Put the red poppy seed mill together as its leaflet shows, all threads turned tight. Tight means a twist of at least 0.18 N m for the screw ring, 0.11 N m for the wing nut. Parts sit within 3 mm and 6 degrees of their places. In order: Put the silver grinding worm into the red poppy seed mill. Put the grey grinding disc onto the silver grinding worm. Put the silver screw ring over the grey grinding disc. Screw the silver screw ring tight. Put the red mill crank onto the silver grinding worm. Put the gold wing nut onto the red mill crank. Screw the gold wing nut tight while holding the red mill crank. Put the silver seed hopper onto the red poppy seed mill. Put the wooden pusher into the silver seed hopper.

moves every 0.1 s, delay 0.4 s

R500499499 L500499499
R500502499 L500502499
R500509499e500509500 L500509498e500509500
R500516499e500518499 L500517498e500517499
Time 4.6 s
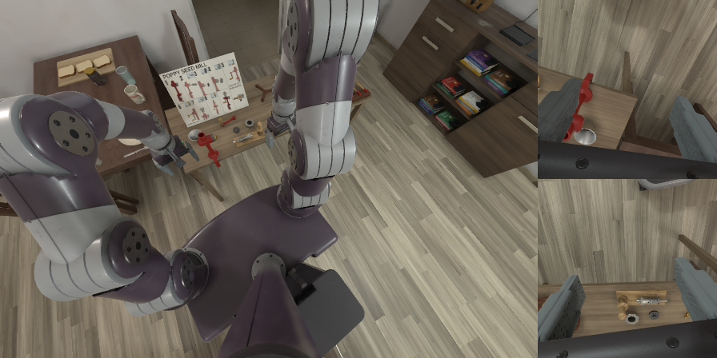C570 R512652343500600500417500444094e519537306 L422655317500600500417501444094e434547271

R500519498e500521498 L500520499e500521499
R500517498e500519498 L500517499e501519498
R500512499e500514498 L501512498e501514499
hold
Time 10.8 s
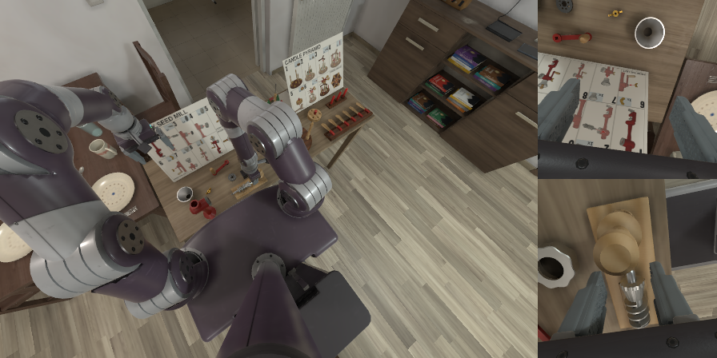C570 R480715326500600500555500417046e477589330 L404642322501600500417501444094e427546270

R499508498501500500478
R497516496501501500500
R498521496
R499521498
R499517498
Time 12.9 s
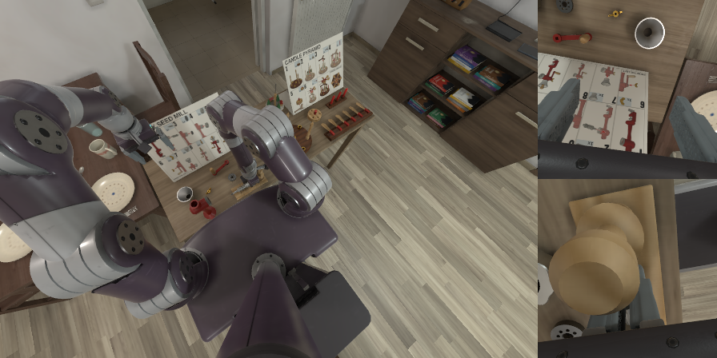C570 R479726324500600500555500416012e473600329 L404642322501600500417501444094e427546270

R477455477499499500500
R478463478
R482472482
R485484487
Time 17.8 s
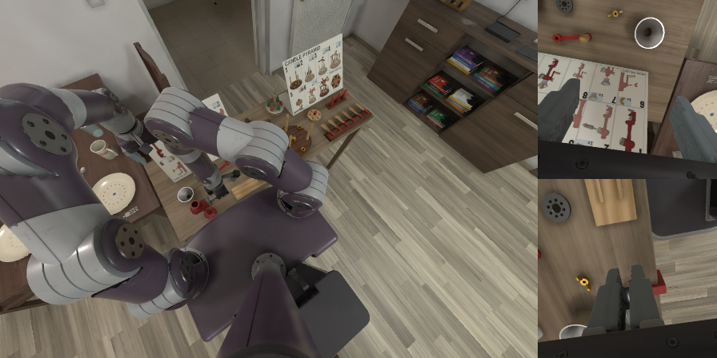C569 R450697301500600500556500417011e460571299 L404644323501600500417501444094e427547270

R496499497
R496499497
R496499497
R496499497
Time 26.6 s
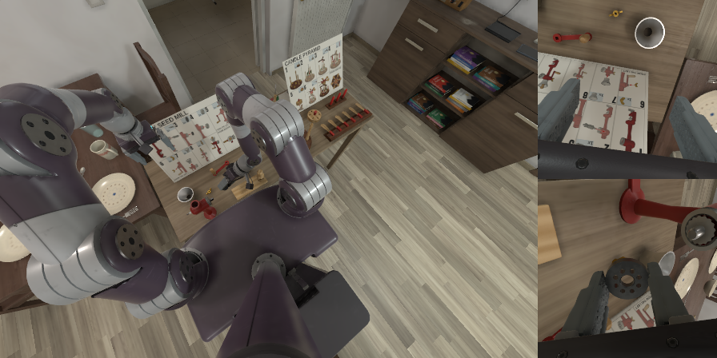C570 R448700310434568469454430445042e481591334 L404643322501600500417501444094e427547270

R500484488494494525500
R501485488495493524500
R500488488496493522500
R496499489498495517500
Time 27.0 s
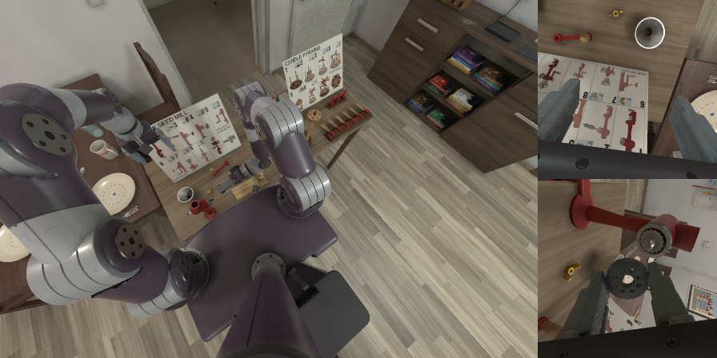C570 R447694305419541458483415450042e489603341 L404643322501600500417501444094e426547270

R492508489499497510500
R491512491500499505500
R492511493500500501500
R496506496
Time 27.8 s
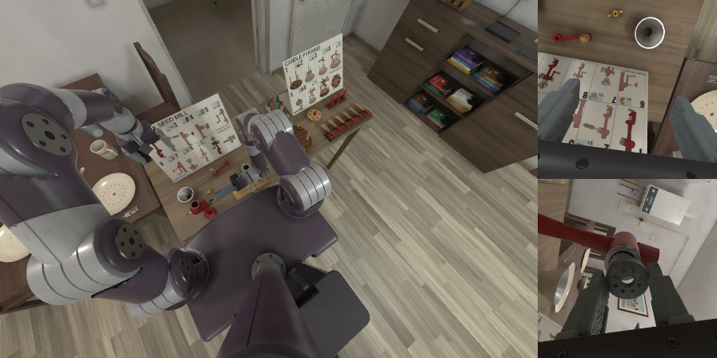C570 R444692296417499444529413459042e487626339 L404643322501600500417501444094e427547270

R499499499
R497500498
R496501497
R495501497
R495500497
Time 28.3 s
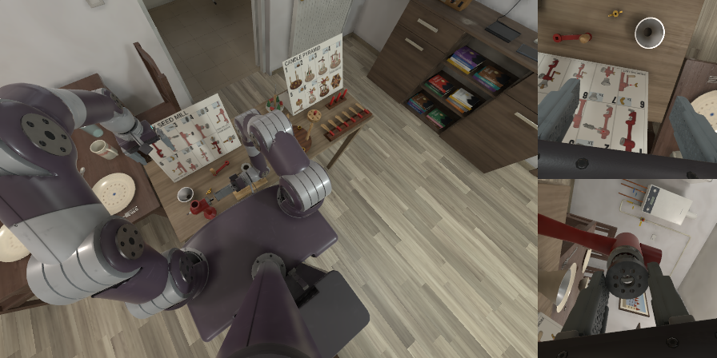C570 R443693296417500444528413459042e486626338 L404643322501600500417501444094e427547270

R496499496
R496499496
R496499496
R496499496
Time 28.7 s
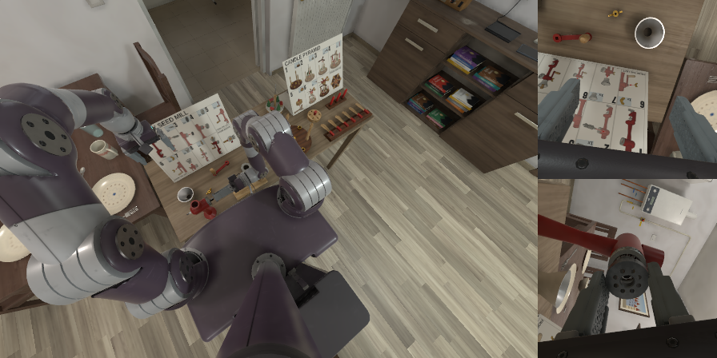C570 R442693296417500444528413459042e484626337 L404643322501600500417501444094e427547270

R496499496
R496500496
R496500496
R496499496
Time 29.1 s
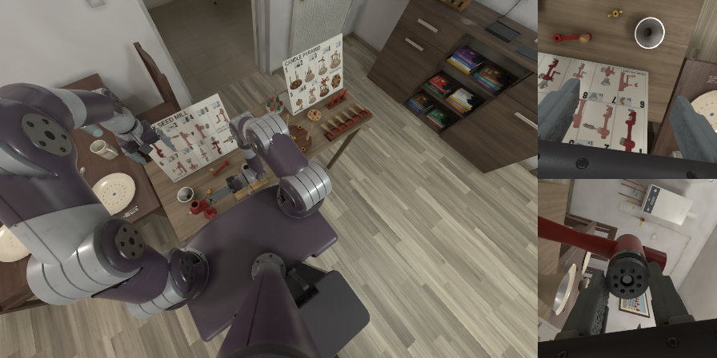C570 R439693294417500444528413459042e482626336 L404643322501600500417501444094e427547270

R496499497
R501499499
hold
R500499499
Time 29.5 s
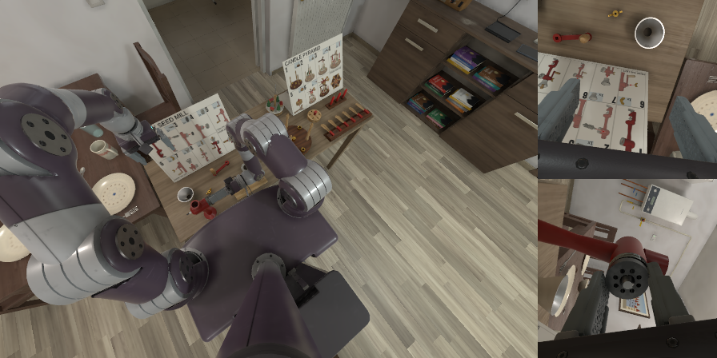C570 R438694293417500444528413459042e480627334 L404643322501600500417501444094e427547270

hold
hold
hold
R501499500500500500516
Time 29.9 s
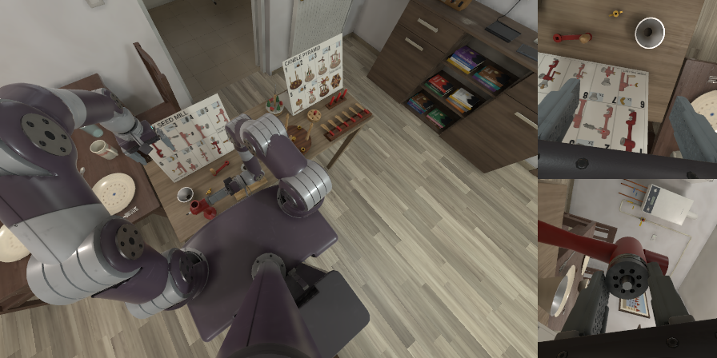C570 R437693292417500444528413459042e479626333 L404643322501600500417501444094e426547270

hold
hold
R500500499
R502500500
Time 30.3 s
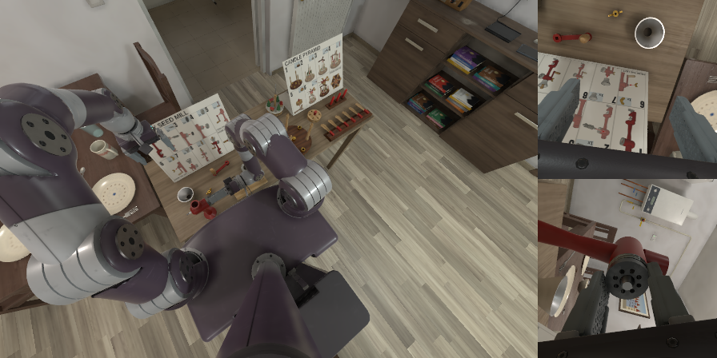C570 R437693292417500444528413459042e479626333 L404643322501600500417501444094e427547270

R511499506
R519496513501500499500
R519486516502502496500
R515481515504505492516
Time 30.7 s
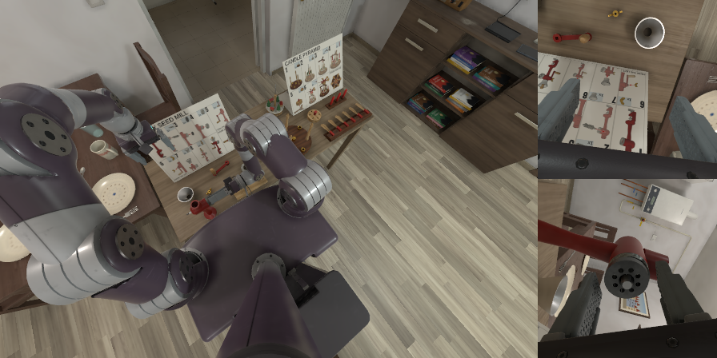C570 R437693293417500444528413459058e479626334 L404643322501600500417501444094e427547270

R510491515507508486500
R507505516510509481500
R507513516511508479500
R507514517512506479500
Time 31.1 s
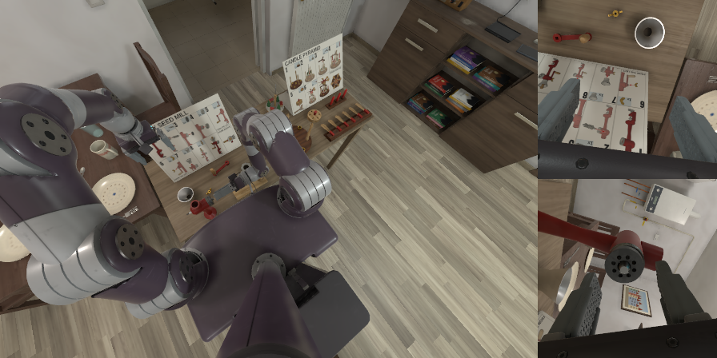C570 R443691297416503446525413457058e487622339 L404643322501600500417501444094e427547270

R508514517513504479500
R509514517514503479500
R510514518514503478500
R511514519514502478500
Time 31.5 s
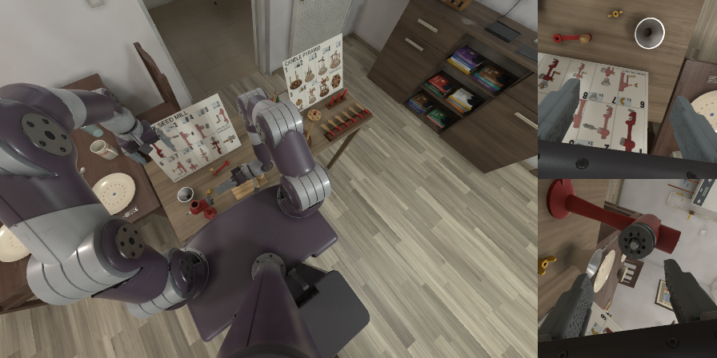C570 R447692305414531459497417445074e491607342 L404643322501600500417501444094e426547270

R511514520513502478500
R512514521512502477500
R513513522511503476500
R513513523511504476500
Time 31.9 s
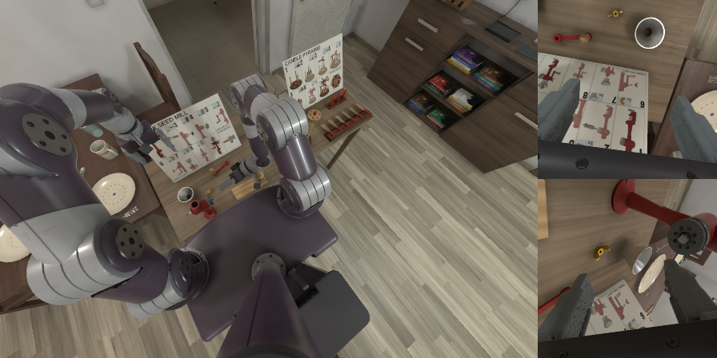C570 R451698313427563473469435431074e488594338 L404643322501600500417501444094e426547270

R514514524510506476500
R515514524508508476500
R516514524505506475500
R516513525503503475500
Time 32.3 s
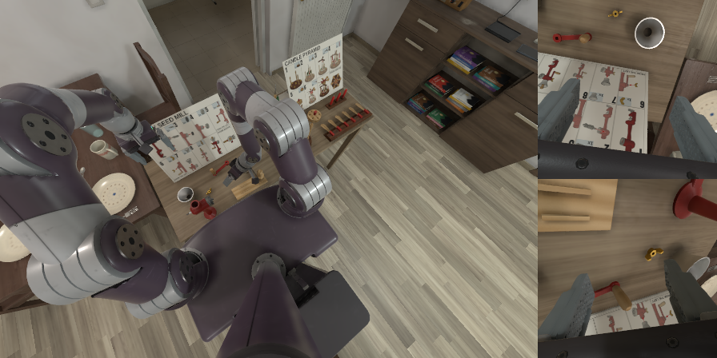C570 R456705322452587488449461423074e483586332 L404643322501600500417501444094e427547270

R515513526501503477500
R513512524500506482500
R510511521497514492500
R506510518497521502500
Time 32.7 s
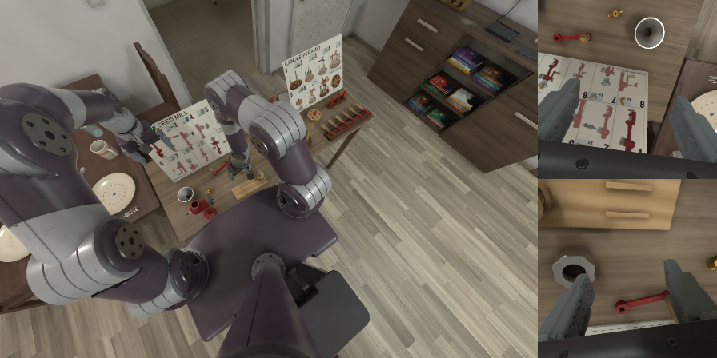C570 R463711333484599500434490426074e477585328 L404643322501600500417501444094e427547270

R504508514500518507500
R502504510504510507500
R502502505
hold
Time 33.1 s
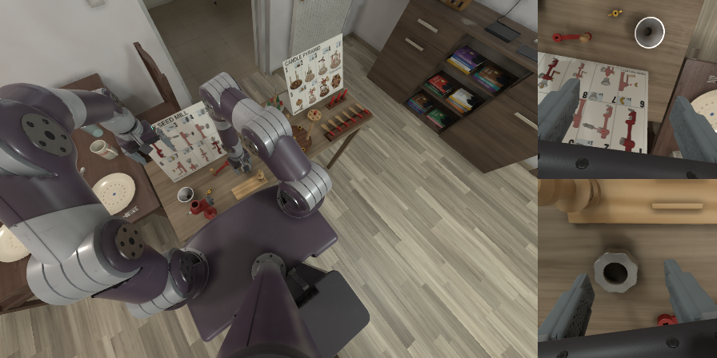C570 R469716342509600498425505434074e473591335 L404644322501600500417501444094e427547270

hold
hold
hold
hold
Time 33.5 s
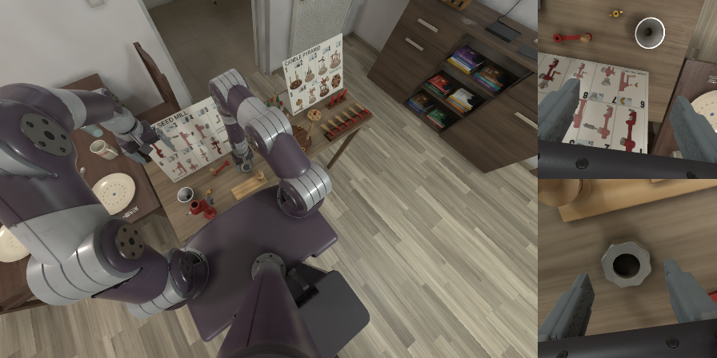C570 R469719347500600499414500448074e476593340 L404643322501600500417501444094e426547269

R501506498501500501500
R502513498501501501500e502514498 Le499500501
R502517498e503518497 Le499499501
R501517498e503519497 Le499499501
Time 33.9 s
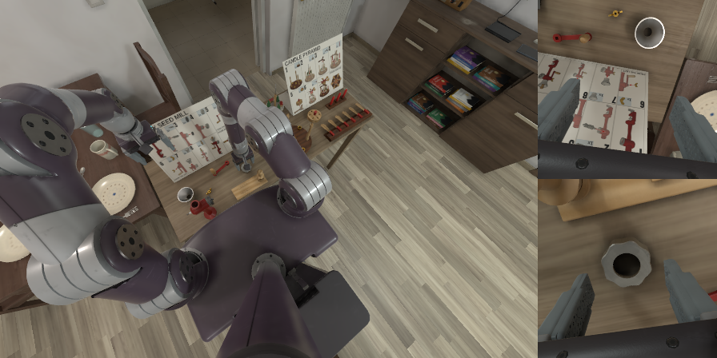C570 R470719347500600499415500448074e476593340 L404643322501600500417501444094e427547269

R500514499
R500509499
R501504499
hold
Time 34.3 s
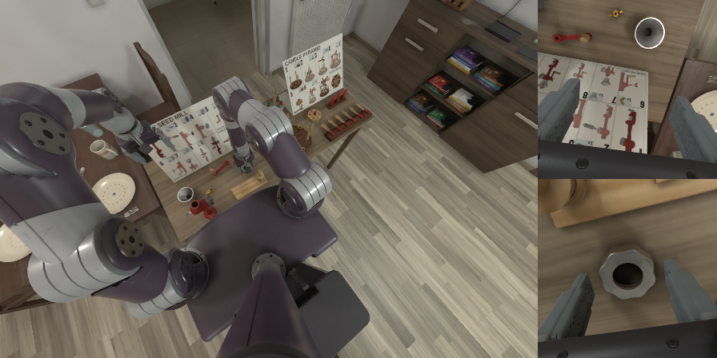C570 R470724347500600500414500449074e477598339 L404643322501600500417501444094e427547270

R500499500
R500499499501500500460
R500499499501500500460
R500499499500500500460
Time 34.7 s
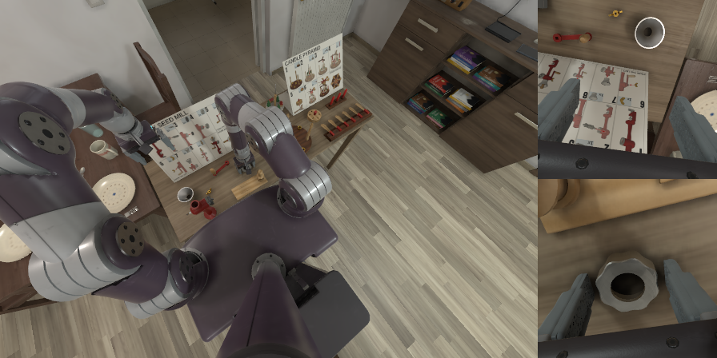C570 R470729347500600500414500449074e477603339 L404643322501600500417501444094e427547270

R501499499500500500490
R501499499500500500490
R501499499500500500490
hold
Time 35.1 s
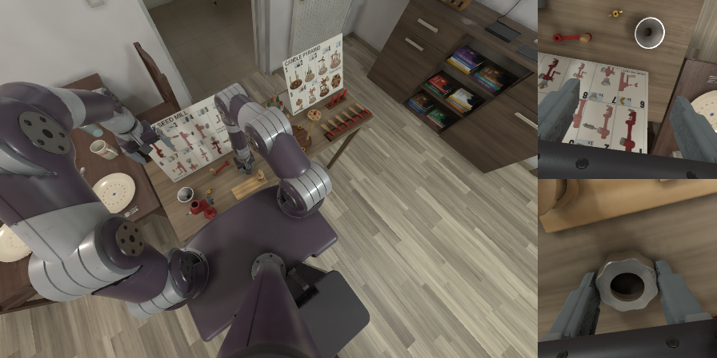C570 R470729347500600501414500449058e477603339 L404643322501600500417501444094e427547270

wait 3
R500489500
R500477500
R501462502
R502450504e505453500 Le499502501
R504444507e509448500 Le500502501
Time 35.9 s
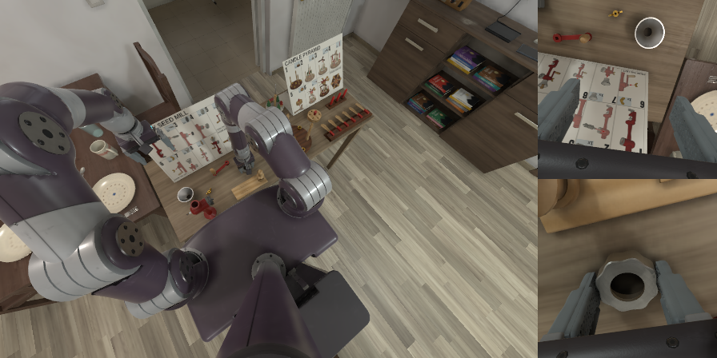C570 R470729347500600500414500449058e477603339 L404643322501600500417501444094e427547270

R505444509
R505445512
R506445513
R506450513
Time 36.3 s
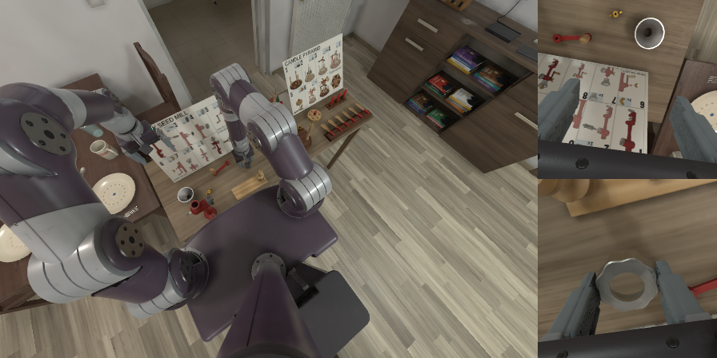C570 R471711348499600501414500449058e478588338 L404644322501600500417501444094e427547270

R506457512
R505469511
R503481507500498499500
R500491502502490499500
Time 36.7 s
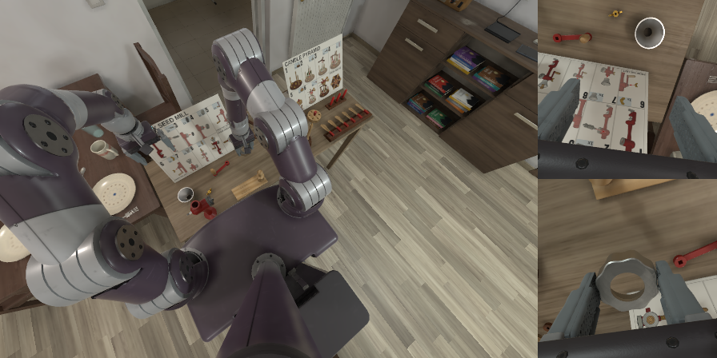C570 R472691353499600501414500449058e486567334 L404644322501600500417501444094e427548270

R499498496503480497500
R498501491505469496500
R496502489506462496500
R494503487506460499500
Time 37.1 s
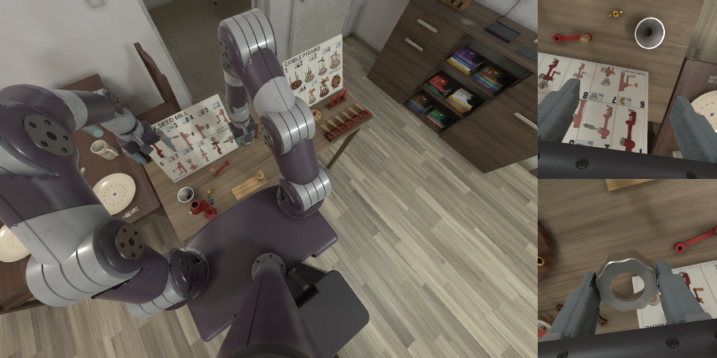C570 R474677357500600501416500446058e492558331 L404644322501600500417501444094e426548270

R493504484505464503500
R490505481504479512500
R488505478503492519500
R488505478503486519500
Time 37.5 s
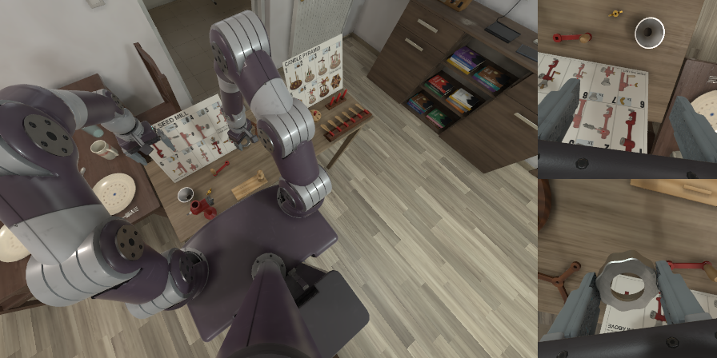C570 R473678354503600509451509413058e489557327 L404644322501600500417501444094e427548270

R490505478504474514500
R491504479506466510500
R492504481507463509500
R492503481509463509500
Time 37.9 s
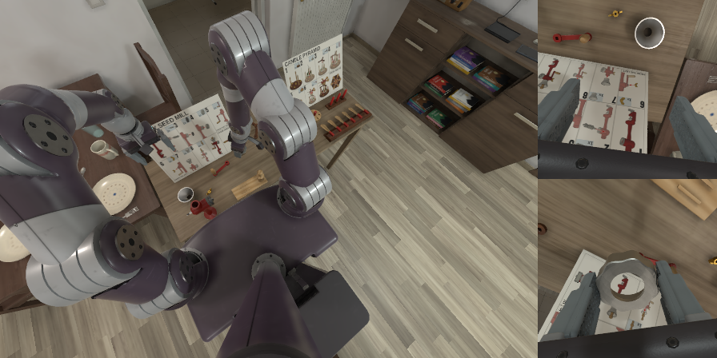C570 R469680348484598514475510404058e489557326 L404644322501600500417501444094e427548270

R492503481510464510500
R492503481510465512500
R492503481510466513500
R492503482512468514500
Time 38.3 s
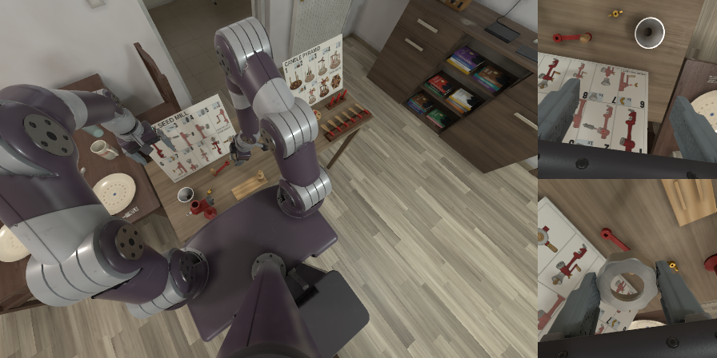C570 R464682338460592507526519405058e490560329 L404644322501600500417501444094e426548270

R492502482513470516500
R492502481513471518500
R492502481513472519500e505528519 Le500502501
R492502482514474520500
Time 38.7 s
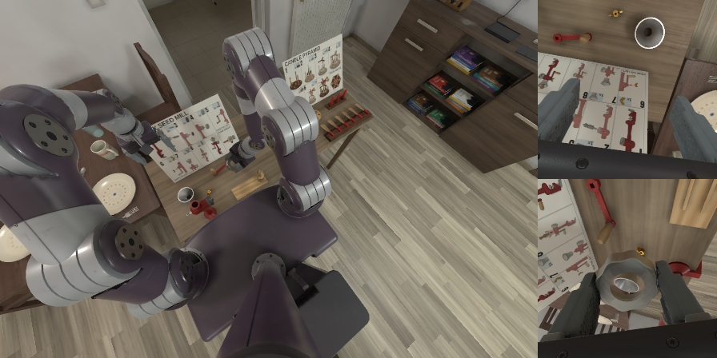C570 R460684331446584497561537430058e491566333 L404644322501600500417501444094e426548270

R493501482515476521500
R493501482516478523500
R493501483516480524500
R494501483516482524500
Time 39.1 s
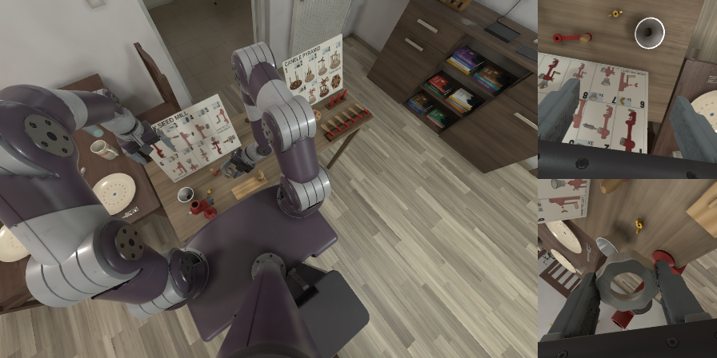C570 R456685321429568483570568476058e493576340 L404644322501600500417501444094e426548270

R494501484517483524500
R494501484518484525500
R495500484518485526500
R496500484518486527500
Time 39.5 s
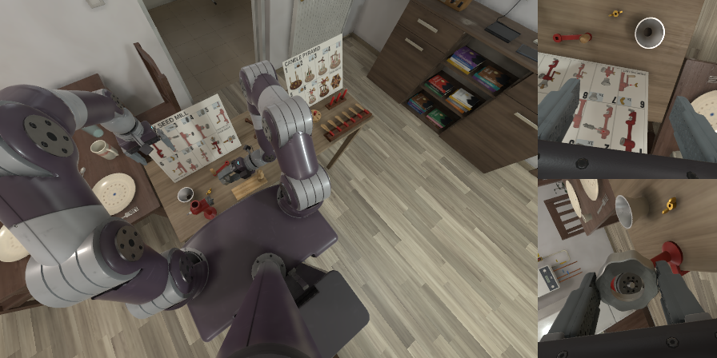C570 R452686314417547470544588515058e495590344 L404644322501600500417501444094e426548270

R496501484518487527500
R496501484517488526500
R495503485516489523500
R493509486511492516500
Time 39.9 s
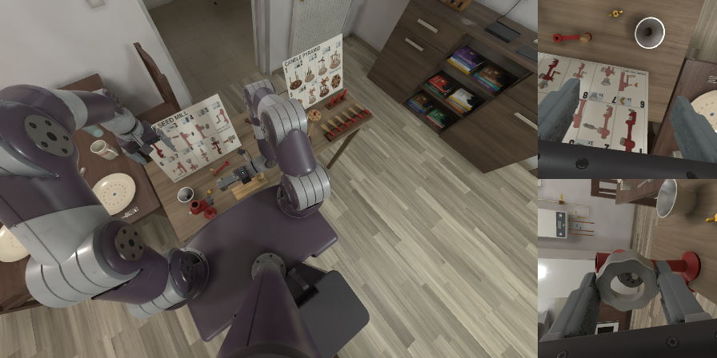C570 R449686306412523458502589545058e495604345 L404644322501600500417501444094e427548270

R490513488506496509500
R491513491
R493511494
R496506496
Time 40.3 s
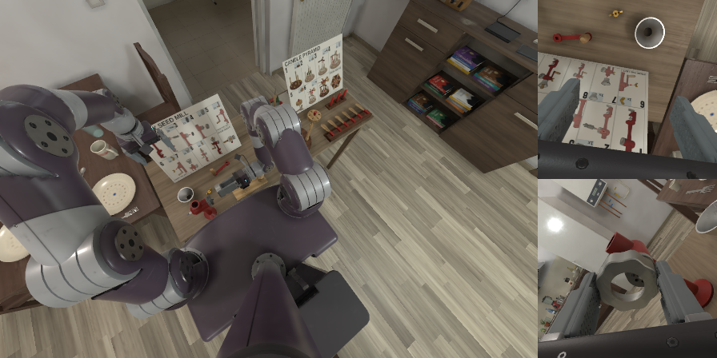C570 R447687300416503446463569562058e492617343 L404644322501600500417501444094e426548270

R499502498
R500500500500500500500
hold
hold
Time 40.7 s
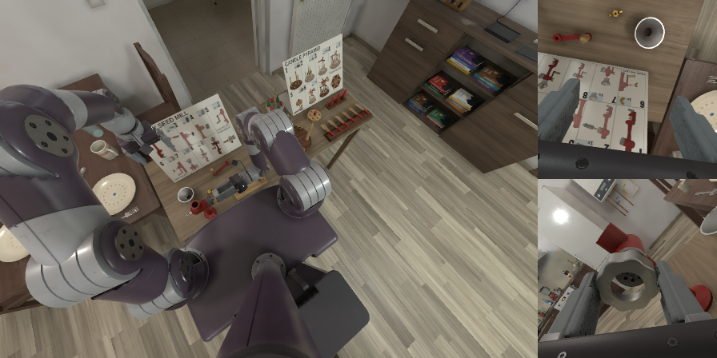C570 R443693297417501444458566563058e487625339 L404644322501600500417501444094e427548270

hold
R499499498
R498500497
R497500496
R496500495
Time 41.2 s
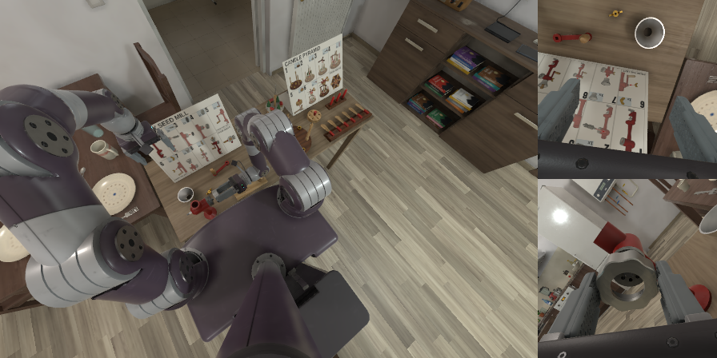C570 R443693297417501444458566563058e486625339 L404644322501600500417501444094e427548270

R496500495
R496500496
R496500496
R496500496
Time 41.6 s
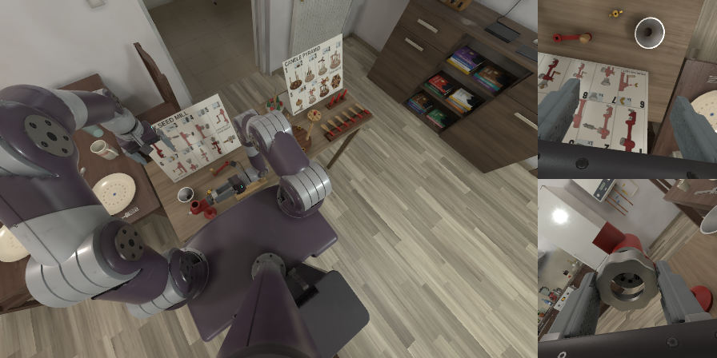C570 R442693296417501444458566563058e485626338 L404644322501600500417501444094e427548270

R496499496
R496499496
R496499496
R496499496
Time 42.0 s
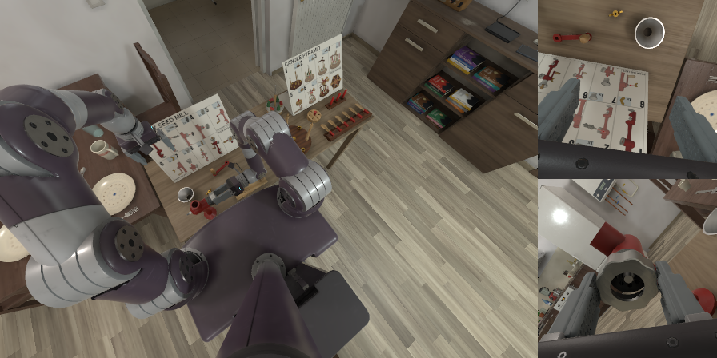C570 R440694294417501444458566563058e483626336 L404644322501600500417501444094e427548270

R496499496
R496499496
R501499499
hold
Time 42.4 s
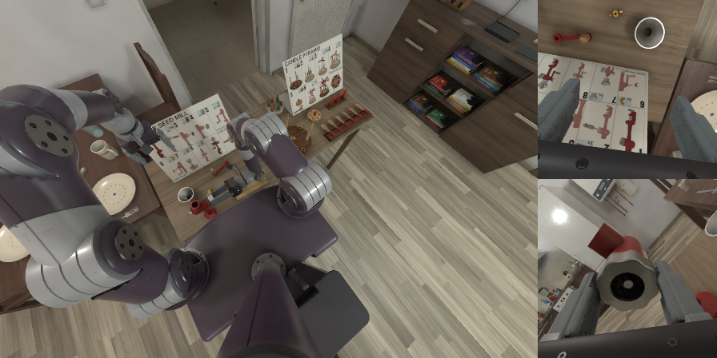C570 R438694293417501444458566563058e481626334 L404644322501600500417501444094e427548270

hold
hold
hold
hold
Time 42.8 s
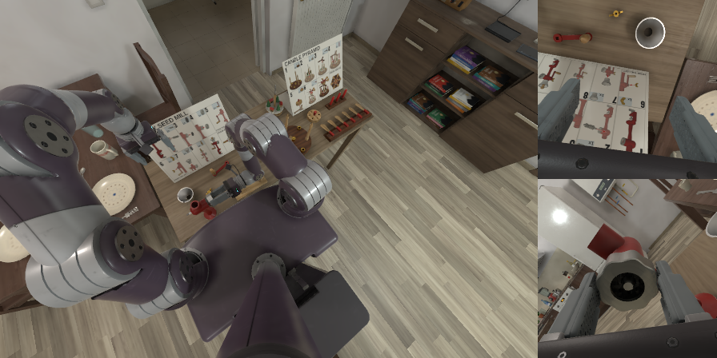C570 R437694292417501444458566563058e479626333 L404644322501600500417501444094e427548269

R500499499493500496500
R500499498476500484500
R499499498462500474500
R499499498456500470500
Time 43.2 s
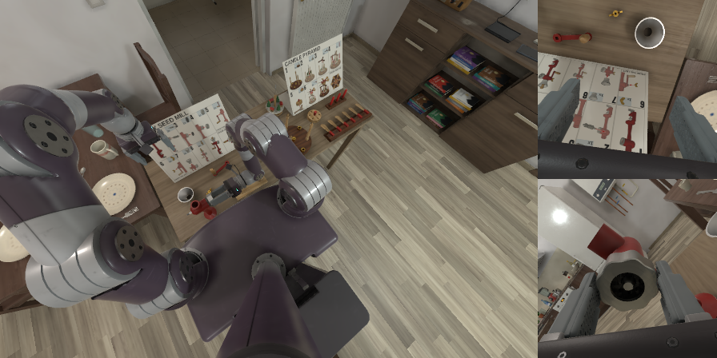C570 R437694293417501444458566563058e480626333 L404644322501600500417501444094e427548269

R499499498455500470500
R499499498455500470500
R499499498455501470500
R499499498455501470500
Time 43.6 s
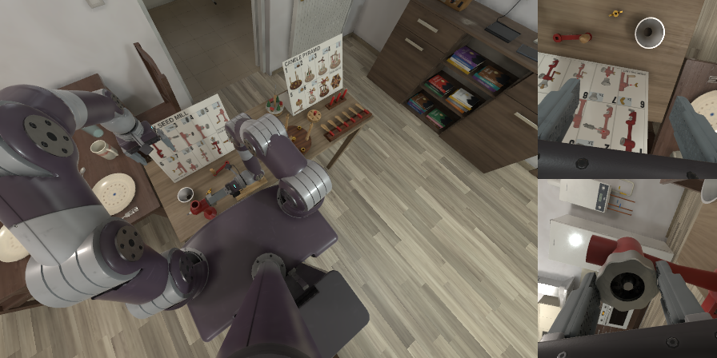C570 R437694292417501444480593530058e479626334 L404644322501600500417501444094e426548269

R499499498455500470500
R499499498455500471500
R499499498455501470500
R499499498455501470500
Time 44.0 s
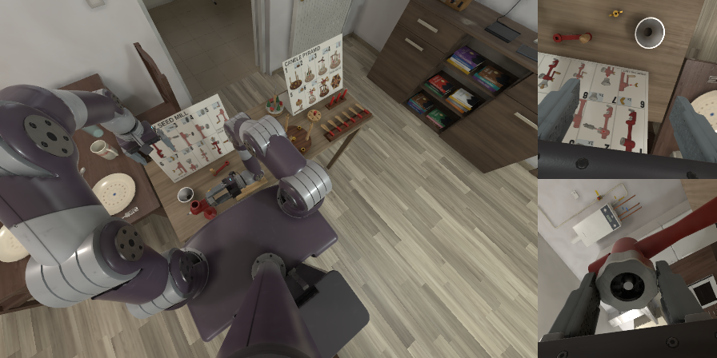C570 R437694292417501444525590464058e478627335 L404644322501600500417501444094e426548269

R499499498455501470500
R498499498455501470500
R498499498456501470500
R499499499456501470500
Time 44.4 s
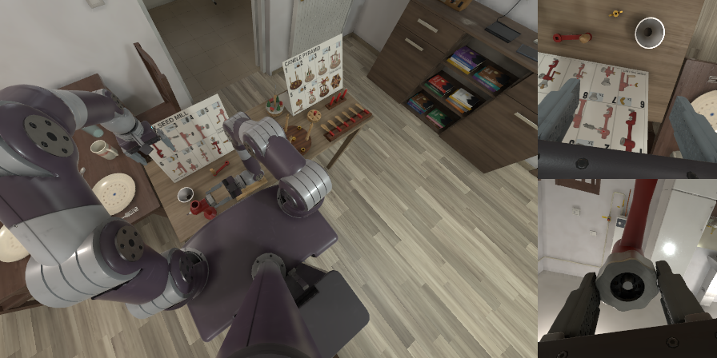C570 R437694292417501444552540424058e477627336 L404644322501600500417501444094e426548269

R498499499455501469500
R498499499455501470500
R498499499456501470500
R499499499456501470500
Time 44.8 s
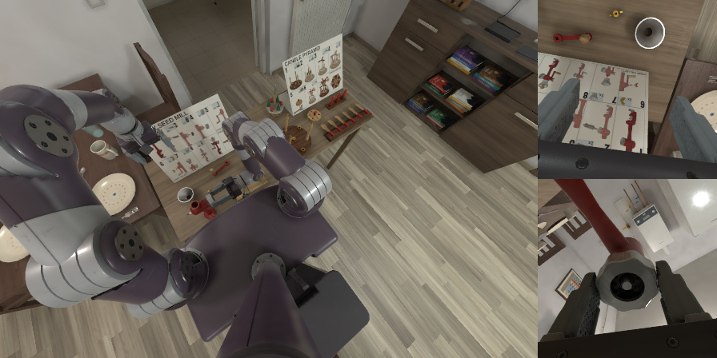C570 R437694292417501444549452427058e476627336 L404644322501600500417501444094e426548269

R498499499456501469500
R498500498455501469500
R498500498456501470500
R499500499456500470500
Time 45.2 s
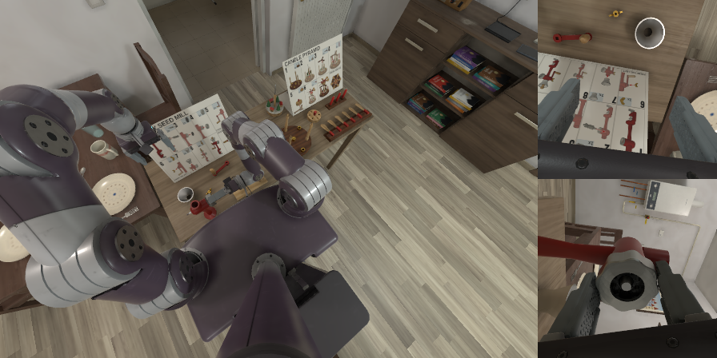C570 R437694292417501444513403479058e475627337 L404644322501600500417501444094e426548270

R499500498455500470500
R498500498455501470500
R498500498455501469500
R499500499456501469500
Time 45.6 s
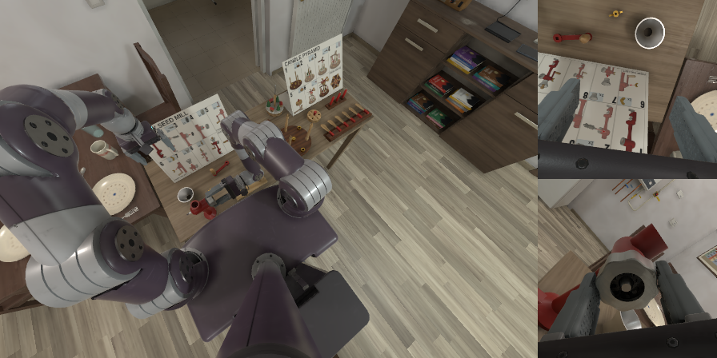C570 R436694292417501444474410536058e475627337 L404644322501600500417501444094e426548270

R499500499463501474500
R499500499480501486500
hold
hold
